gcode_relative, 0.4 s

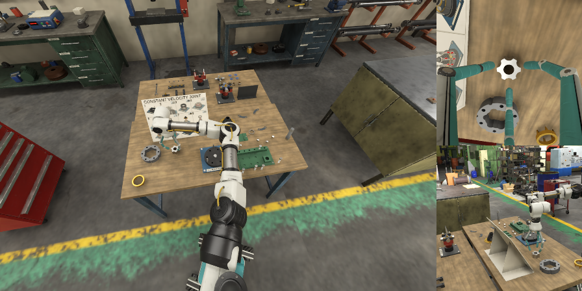R 484 -600 64, 0 0 -100, -12 99 0, 64, tips 0 -39 200, 33 19 199, -33 19 200. Base. Head -76 56. Camera 48 -81 988, 13 -54 -83, -97 -24 0

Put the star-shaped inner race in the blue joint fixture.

G91 G1 X1.2 Y-0.3 Z-27.3
